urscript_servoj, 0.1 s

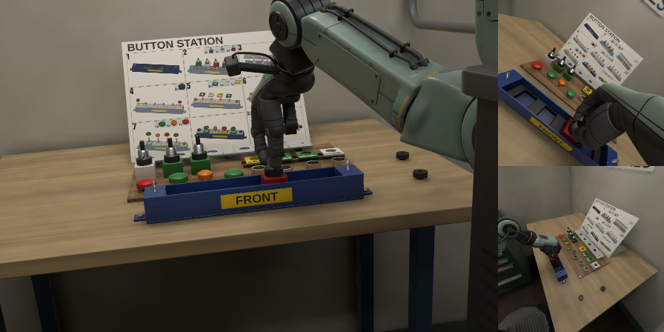R joints -23 -11 126 -14 -79 21, 481 135 78, 2 0 -100, 100 1 2, 11, tips 20 43 148, 31 72 149, 7 74 149, -13 52 67. Torso joints 746. Base. Camera -371 326 331, 94 -16 -29, -19 -98 -7
servoj([-0.4082, -0.1907, 2.1986, -0.2477, -1.3761, 0.3672])
rq_move(230)
set_thumb([0.020, 0.043, 0.148])
set_index([0.031, 0.072, 0.149])
set_middle([0.007, 0.074, 0.149])
set_ring([-0.013, 0.052, 0.067])
set_torso([0.746])
set_base([0.000, 0.000, 0.0000])

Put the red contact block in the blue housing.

servoj([-0.4060, -0.1979, 2.1916, -0.2451, -1.3552, 0.3717])
rq_move(254)
set_thumb([0.021, 0.060, 0.142])
set_index([0.030, 0.065, 0.146])
set_middle([0.007, 0.065, 0.145])
